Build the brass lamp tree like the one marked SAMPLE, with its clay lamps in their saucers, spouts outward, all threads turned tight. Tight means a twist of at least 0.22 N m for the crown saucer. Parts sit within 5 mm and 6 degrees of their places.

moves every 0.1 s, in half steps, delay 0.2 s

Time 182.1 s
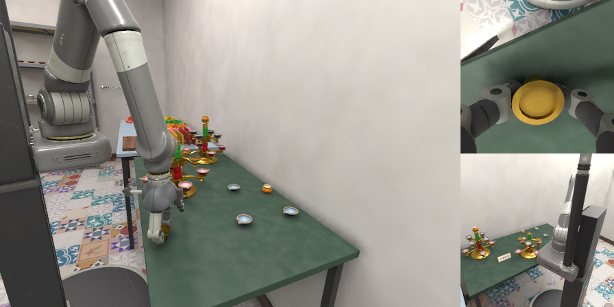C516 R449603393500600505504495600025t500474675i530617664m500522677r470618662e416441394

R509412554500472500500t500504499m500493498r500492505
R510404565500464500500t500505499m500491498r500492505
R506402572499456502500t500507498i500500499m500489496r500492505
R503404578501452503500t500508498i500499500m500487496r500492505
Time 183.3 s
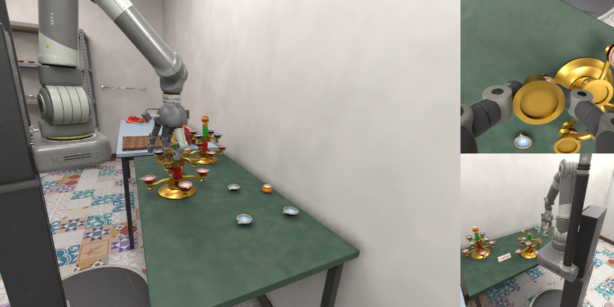C516 R447552437497600502426496568024t500475675i530600674m500522677r470595676e375418431

R489472615501458503500
R491482607502466501500
R491490589503476499500
R491494563502486501500
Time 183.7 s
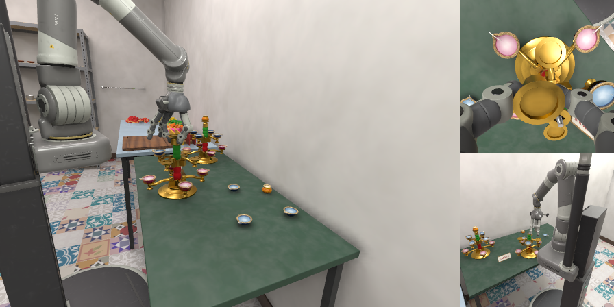C516 R444544462495600501408495538024t500475675i530596676m500522677r470594676e371418436

R494496539502492501500
hold
hold
hold
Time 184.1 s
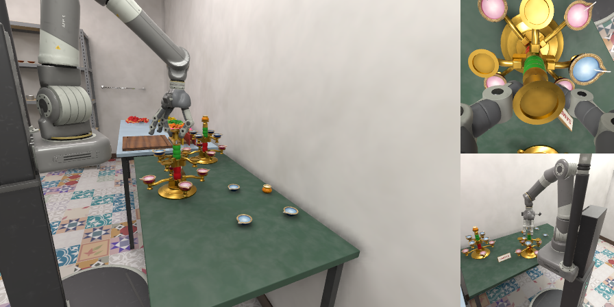C516 R442543477495600500403495525024t500475675i530595676m500522677r470594676e375418435

hold
R502502501502500501500
R503504499502500505500
R503504499503500508500
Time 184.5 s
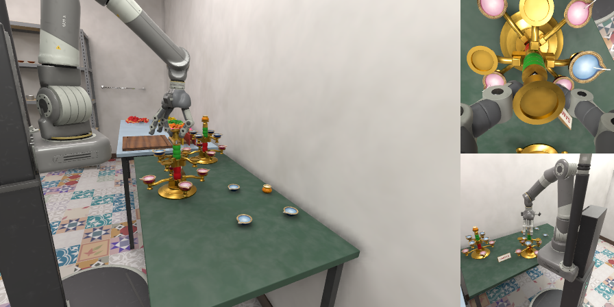C516 R442543477495600501403495525024t500475675i530595676m500522677r470594676e375418435

R503506499503500508500
R501508498502500505500
R500508500501500503500
R500508500e515504488
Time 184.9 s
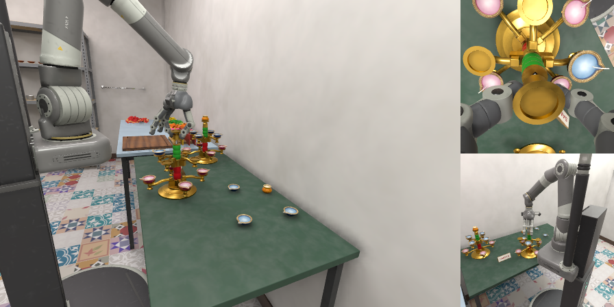C516 R443544477490599503404490525024t500475675i530595676m500522677r470594676e380419433

R500508500e514502489
R501510498e512502495
R500510500
R500508500
